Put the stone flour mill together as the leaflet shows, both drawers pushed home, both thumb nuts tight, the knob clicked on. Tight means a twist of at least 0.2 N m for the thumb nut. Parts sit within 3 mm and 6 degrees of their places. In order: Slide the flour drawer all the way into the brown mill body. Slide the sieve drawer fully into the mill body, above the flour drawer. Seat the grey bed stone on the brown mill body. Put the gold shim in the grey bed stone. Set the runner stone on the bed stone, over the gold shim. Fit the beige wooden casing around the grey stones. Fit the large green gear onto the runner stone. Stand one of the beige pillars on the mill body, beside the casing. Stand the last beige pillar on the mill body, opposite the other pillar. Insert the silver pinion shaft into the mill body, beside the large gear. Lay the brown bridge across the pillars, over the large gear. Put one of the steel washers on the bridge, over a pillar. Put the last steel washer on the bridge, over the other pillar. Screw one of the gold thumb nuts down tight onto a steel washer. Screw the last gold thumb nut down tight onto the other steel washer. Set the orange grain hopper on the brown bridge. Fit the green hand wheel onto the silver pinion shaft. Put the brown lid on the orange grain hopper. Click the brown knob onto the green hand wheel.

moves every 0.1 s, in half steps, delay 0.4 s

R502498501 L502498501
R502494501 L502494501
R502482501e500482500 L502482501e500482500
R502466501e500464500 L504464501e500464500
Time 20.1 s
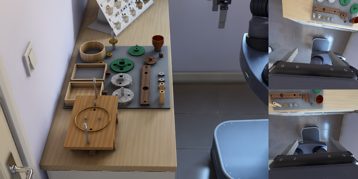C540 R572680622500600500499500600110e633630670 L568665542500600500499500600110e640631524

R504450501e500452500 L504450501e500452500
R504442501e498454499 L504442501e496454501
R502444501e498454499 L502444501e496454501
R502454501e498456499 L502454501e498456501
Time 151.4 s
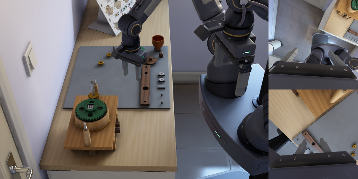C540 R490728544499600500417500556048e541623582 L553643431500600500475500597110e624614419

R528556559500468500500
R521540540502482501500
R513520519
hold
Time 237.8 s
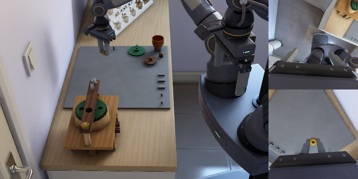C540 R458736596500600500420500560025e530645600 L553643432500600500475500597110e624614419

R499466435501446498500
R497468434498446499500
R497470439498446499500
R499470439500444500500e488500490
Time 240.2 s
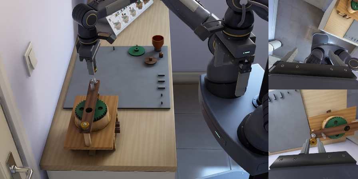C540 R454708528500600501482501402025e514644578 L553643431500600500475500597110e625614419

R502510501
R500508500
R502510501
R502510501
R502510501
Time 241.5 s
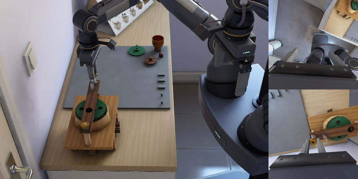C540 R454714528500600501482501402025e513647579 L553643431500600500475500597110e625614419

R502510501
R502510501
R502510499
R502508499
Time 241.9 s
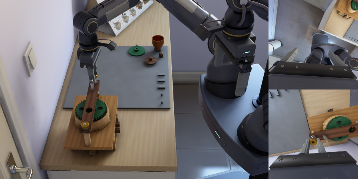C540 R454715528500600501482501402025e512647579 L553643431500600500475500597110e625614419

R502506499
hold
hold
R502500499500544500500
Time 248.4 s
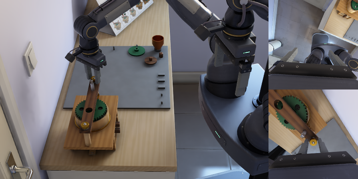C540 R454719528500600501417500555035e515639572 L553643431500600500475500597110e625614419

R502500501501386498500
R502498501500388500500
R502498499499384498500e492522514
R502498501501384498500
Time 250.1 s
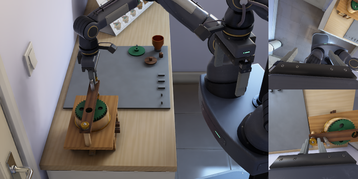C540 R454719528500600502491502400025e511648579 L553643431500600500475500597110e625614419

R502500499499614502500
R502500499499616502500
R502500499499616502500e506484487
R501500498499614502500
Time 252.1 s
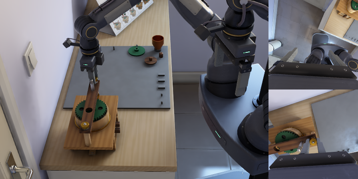C540 R454719528500600501532499595025e517634565 L553643431500600500475500597110e625614419

R500500500501614502500
R500500500501616504500
R500500500501614504500e506490481
R500500500499596502500
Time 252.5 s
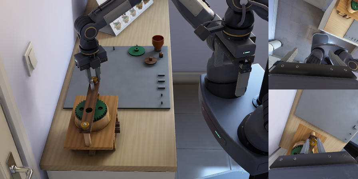C540 R454719528501600501591499543025e518631561 L553643431500600500475500597110e625614419

R500498500499556502500
hold
hold
hold
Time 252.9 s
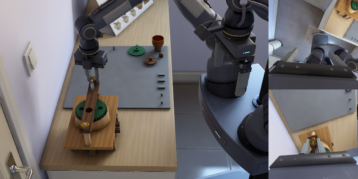C540 R454719528501600501593500463025e519629556 L553643431500600500475500597110e624614419

R502498501499498502510
hold
hold
hold
R502500501500484500500
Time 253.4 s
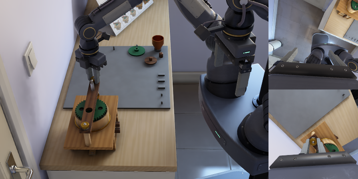C540 R454719528501600501581500442025e520629555 L553643431500600500475500597110e625614419

R502500501500442500500
R502500501500404500500
R502498501501388498500
R502498501501386498500
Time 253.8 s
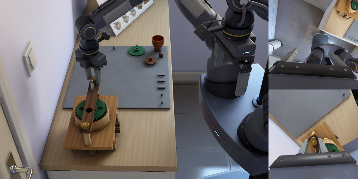C540 R454719528500600501582500442035e520628555 L553643431500600500475500597110e625614419

R502498501500386500500e492514527
R502498501500386500500
R501498502501384498500
R502500501501388498500
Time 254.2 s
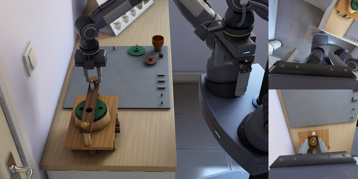C540 R454719528500600501600500504035e519630558 L553643431500600500475500597110e625614419

R502500501499388498500
R502500501501388498500
R502498501501386498500e491518524
R502498499500386500500
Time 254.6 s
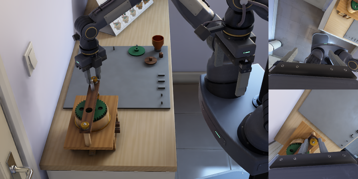C540 R454719528500600501566499575035e518632563 L553643431500600500475500597110e625614419

R502498501499386498500
R502498501499388498500
R502500501501384498500
R504500501500386500500
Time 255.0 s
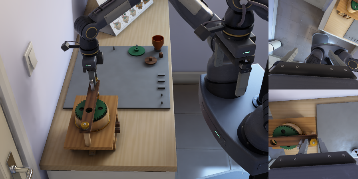C540 R454719528500600501492499600035e516635567 L553643431500600500475500597110e625614419

R504500501500384500500e492522521
R502498501500386500500
R502498501501388498500
R500498500501386498500
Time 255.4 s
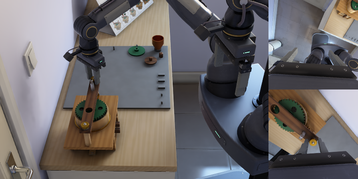C540 R454719528500600501423499563035e515638571 L553643431500600500475500597110e625614419

R502500501501384498500
R502498501500388500500e490522518
R502498499498386499500
R502498501499384498500
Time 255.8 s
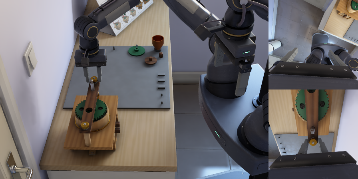C540 R454719528500600501401500488035e514642574 L553643431500600500475500597110e625614419

R502500501501384498500
R502500501500402500500
R502498499500446500500
hold
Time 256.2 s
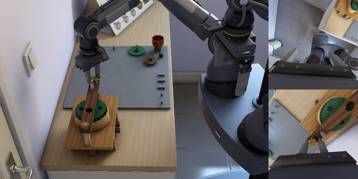C540 R454719528500600501440501420035e512646578 L553643432500600500475500597110e625614419

R502498499500498500500
R502500501500500500466
hold
R502498501
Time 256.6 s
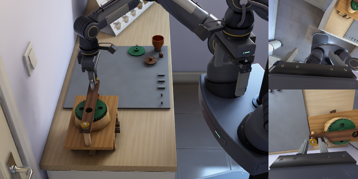C540 R454719528500600501491501400035e511649579 L553643432500600500475500597110e625614419

hold
hold
hold
R502498499500516500500e499504502
R502498499499558502500
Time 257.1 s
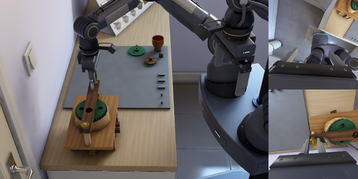C540 R454719528500600502491502400025e511649579 L553643431500600500475500597110e625614419

R502498499499594502500
R502498499499612502500
R502498499499614502500e506484487
R502498499499616502500
R503498497499616502500
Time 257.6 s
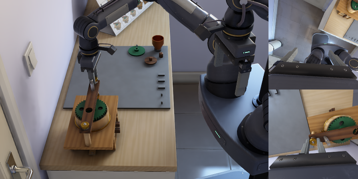C540 R454719528500600502483502402025e511648579 L553643432500600500475500597110e625614419

R501498496501614502500
R501498496501612502500e505484485
R501498496499614502500
R501498496499612504500
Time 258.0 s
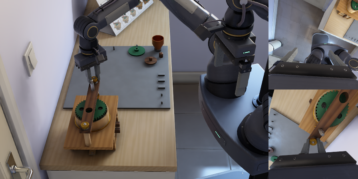C540 R454719529500600501413501451025e513644576 L553643432500600500475500597110e625614419

R501498498499614504500
R499498498499612504500
R499498498499614502500e505488483
R499498498501616502500
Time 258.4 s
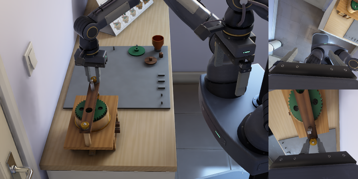C540 R454719529501600502404500528025e514641573 L553643432500600500475500597110e625614419

R499498498501616502500
R499498498501614504500
R498498499501614504500e505486483
R498498499501614502500
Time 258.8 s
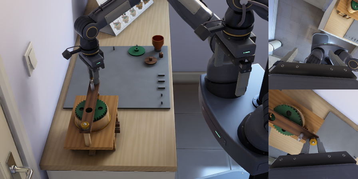C540 R454720528501600501454500589025e516637569 L553643432500600500475500597110e625614419

R498498499501616502500
R498498499501614502500
R500498500501614502500
R500498500501614502500e506490481
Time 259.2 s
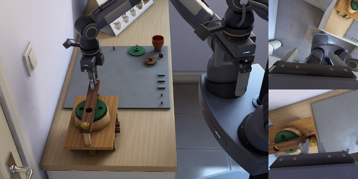C540 R454720528500600501531499595025e517634565 L553643431500600500475500597110e624614419

R500498500501616502500
R500498500501614502500
R500498500501614504500
R500498500501596504500
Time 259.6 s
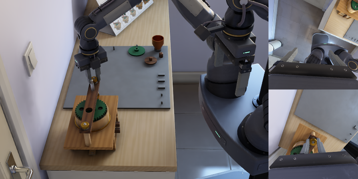C540 R454720528501600501586499552025e518631561 L553644431500600500475500597110e625614419

R500498500501558502500
hold
hold
R502498501499498502510
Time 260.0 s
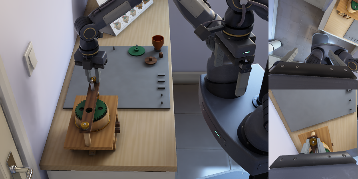C540 R454720528501600501597499474025e519629556 L553643431500600500475500597110e625614419

hold
hold
hold
hold
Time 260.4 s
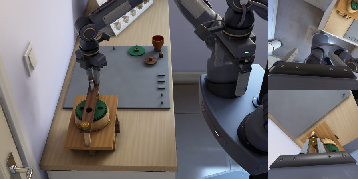C540 R454720528501600501581500442025e520629554 L553643431500600500475500597110e625614419

hold
R502498501500498500500
R502498501500464500500
R502498501501422498500e492510521
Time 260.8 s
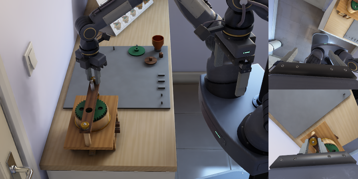C540 R454720528500600501582500442035e520628554 L553643431500600500475500597110e625614419

R502500501501392498500
R501500502501386498500
R502500501500384500500
R502498501498386499500
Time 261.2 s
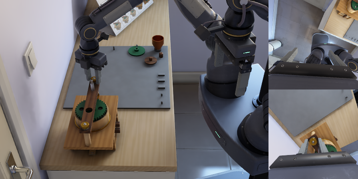C540 R454719528500600501590501456035e520629555 L553643431500600500475500597110e625614419

R502498501499388498500e493516525
R502498501501388498500
R502498501500386500500
R502498501500384500500
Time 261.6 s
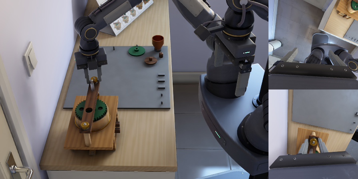C540 R454720528500600501597500524035e519631560 L553644431500600500475500597110e625614419

R502500501501386498500
R502500501501386498500e489520522
R502498499501386498500
R504498501501386498500
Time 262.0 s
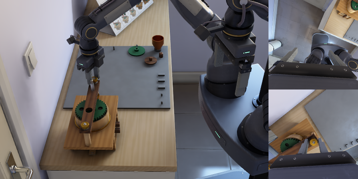C540 R454719528500600501550499586035e517633564 L553643431500600500475500597110e625614419

R502498499501384498500
R502500501499386498500e492520521
R502498501498388499500
R501498502500386500500
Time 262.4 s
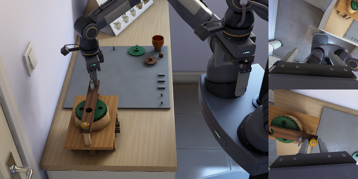C540 R454720528500600501473499596035e516636569 L553644431500600500475500597110e625614419

R502498501500386500500
R502500499501384498500e489524517
R502500501501384498500
R502498501501386498500
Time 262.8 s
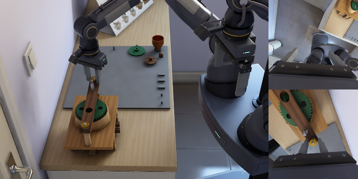C540 R454719528500600501407500538035e515640572 L553643431500600500475500597110e625614419

R502498501500388500500
R502498499498386499500e491524516
R502500501501386498500
R502500501501388498500
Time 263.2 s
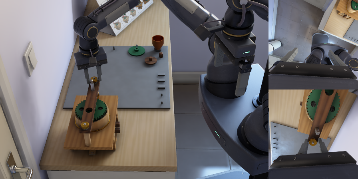C540 R454720528500600501409501459035e513644576 L553643431500600500475500597110e625614419

R502498501500420500500
hold
R502498499500492500500
R502498499500500500466
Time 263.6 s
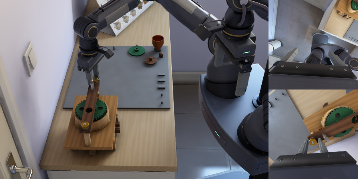C540 R454720528500600502466502406035e511648579 L553643432500600500475500597110e625614419

hold
hold
hold
R502500499500504500500
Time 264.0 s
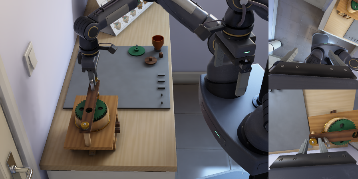C540 R454719528500600502491502400035e511649579 L553643431500600500475500597110e625614419

R502500499500536500500
R502500499499578502500e502490492
R502500499499608502500
R502500499499614502500
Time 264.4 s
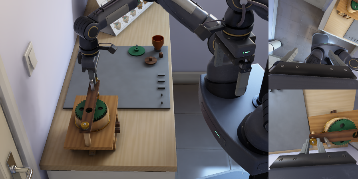C540 R454719528500600502491502400025e511649579 L553643432500600500475500597110e625614419

R502500499499612502500
R502500499499616502500e506484487
R501500496499616502500
R501500496499614502500
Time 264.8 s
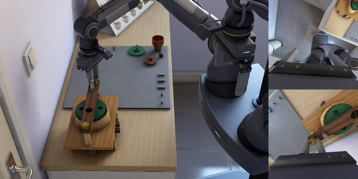C540 R454720528500600501440501420025e512647578 L553643432500600500475500597110e625614419

R501500496501612502500
R501500498501616502500e505484485
R501500498499616504500
R501500498499612504500
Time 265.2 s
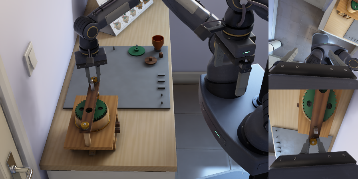C540 R454720529501600501402501479025e513643575 L553643432500600500475500597110e625614419

R499500498501616504500
R499500498501616502500
R499500498501614502500e505488483
R499500498501614502500
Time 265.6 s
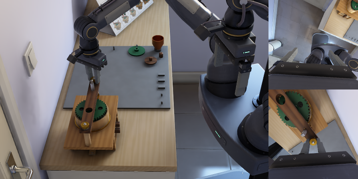C540 R454720529501600501423500563025e515640572 L553643432500600500475500597110e625614419

R499500498501614504500
R498500499501614504500
R498500499501616502500
R500500500499616502500e506490481
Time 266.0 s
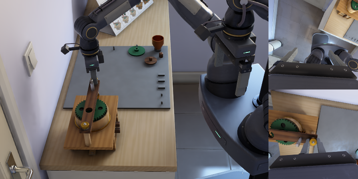C540 R454720528501600501493499600025e516636568 L553643431500600500475500597110e625614419

R500500500501612502500
R500500500501614502500
R500500500501614502500
R500500500501614504500e506490481
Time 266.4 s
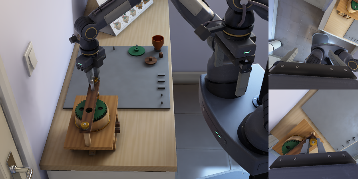C540 R454720528501600501567499574025e517633563 L553643431500600500475500597110e625614419

R500500500501616504500
R500500500501612502500
R500498500499578502500
R502498501499534502500
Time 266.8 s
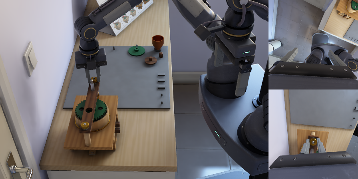C540 R454720528501600501600499504025e519631559 L553643431500600500475500597110e624614419

hold
hold
hold
hold
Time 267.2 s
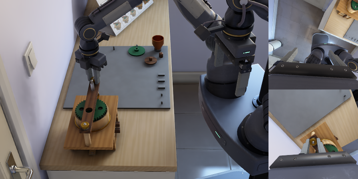C540 R454720528501600501582500443025e520629555 L553644431500600500475500597110e624614419

R501500502
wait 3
R501500502502502501510
hold
hold
R501500502499500502500
R504498501499482502500
R502498499500442500500
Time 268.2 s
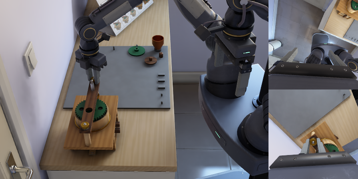C540 R454720528501600501582500442025e520629555 L553643431500600500475500597110e625614419

R502498499501406498500
R502500501501388498500e490512526
R501498502498384499500
R501498502498386499500
